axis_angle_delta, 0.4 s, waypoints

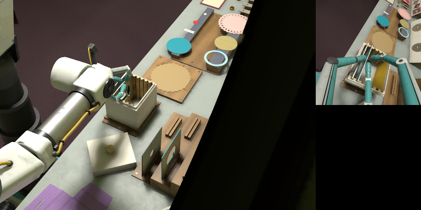R 321 155 132, 5 71 -70, 100 -9 -2, 11, tips 0 -12 199, 10 6 199, -10 6 199. Base. Camera 742 -569 978, -26 61 -75, 91 41 1

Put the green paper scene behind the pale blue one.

position: 7.2 -0.5 4.8; rotation: 0.50 -0.84 0.20 0.1; gripper: 2.5; thumb: 0.0 -0.7 0.0; index: 0.6 0.4 0.0; middle: -0.6 0.4 0.0
base: 0.0 0.0 0.0
